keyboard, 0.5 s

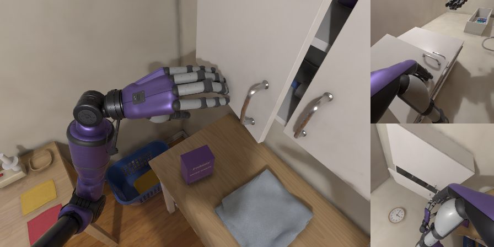R 146 307 -137, -77 -11 62, 62 6 78, 168, tips 26 -19 216, 37 182 218, 7 183 219, -22 184 213, -49 181 180. L 45 517 471, 81 48 35, -58 76 30, 162, tips 27 14 217, 36 -170 222, 7 -178 220, -22 -179 213, -49 -178 182. Camera 1919, -1 79 62, 100 1 0

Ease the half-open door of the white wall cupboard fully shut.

L> d22 w9
